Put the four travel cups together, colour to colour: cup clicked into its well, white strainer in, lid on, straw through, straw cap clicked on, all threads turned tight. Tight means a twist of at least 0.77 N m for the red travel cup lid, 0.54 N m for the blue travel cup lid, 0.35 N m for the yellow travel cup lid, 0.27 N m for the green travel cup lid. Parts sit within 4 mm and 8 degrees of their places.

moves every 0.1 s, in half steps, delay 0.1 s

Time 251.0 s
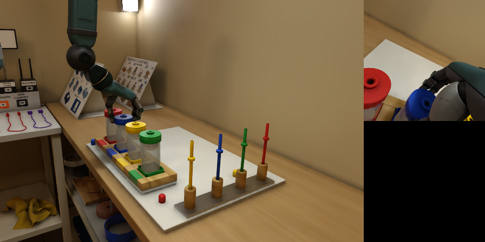C517 R453569471493597523595499531049t513515624i523577626m503581624e432431448

R504502486522530508500
hold
hold
hold
R506500485509516503500
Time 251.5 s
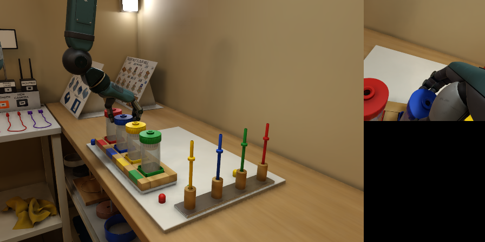C517 R453569471494595531598499521049t511515624i523577626m503582624e433433449

R505502484516524503500
R505502484514520504500
hold
hold
Rt512536487m501481497
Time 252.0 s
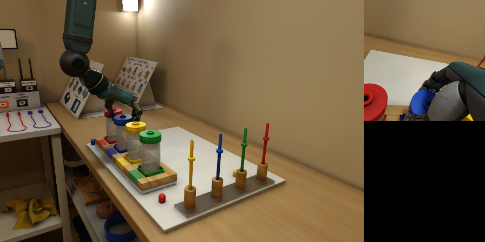C517 R453569471496592538599499513041t525521623i521573625m503580624e434435449

Rt506537486i498475492m501479497
Rt495526490i500478493m502479496
Rt496503500i500494499m501494499
R490504495t499481507i501508502m499508500
Rt500476508i500512502m499512501
